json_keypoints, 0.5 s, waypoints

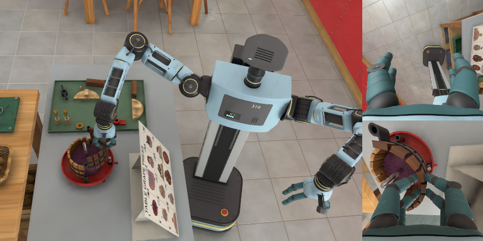R 314 -537 198, 2 -6 -100, -27 96 -7, 5, tips 19 -11 130, 19 10 130, -19 11 131, -19 -10 131. L 489 228 413, 0 0 -100, 0 -100 0, 112, tips 19 66 131, 19 -66 131, -19 -66 131, -19 66 131. Base. Camera 1073 -200 1453, -61 -3 -79, -19 97 11
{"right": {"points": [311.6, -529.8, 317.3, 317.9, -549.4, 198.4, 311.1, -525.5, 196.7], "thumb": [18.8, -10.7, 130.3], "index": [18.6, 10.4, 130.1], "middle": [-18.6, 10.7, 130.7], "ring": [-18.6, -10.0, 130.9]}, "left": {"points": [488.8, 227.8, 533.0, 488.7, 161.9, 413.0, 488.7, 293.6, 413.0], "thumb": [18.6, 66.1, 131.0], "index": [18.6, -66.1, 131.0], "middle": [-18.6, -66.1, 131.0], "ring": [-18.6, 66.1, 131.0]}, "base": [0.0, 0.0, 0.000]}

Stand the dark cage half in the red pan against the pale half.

{"right": {"points": [312.9, -533.5, 263.1, 319.2, -552.5, 144.4, 313.9, -533.2, 142.7], "thumb": [18.7, 0.6, 125.4], "index": [17.6, -4.7, 123.1], "middle": [-19.6, -6.4, 122.7], "ring": [-19.6, 9.9, 120.0]}, "left": {"points": [488.9, 227.7, 532.9, 488.8, 161.9, 412.9, 488.8, 293.6, 412.9]}, "base": [-0.2, 0.0, 0.000]}
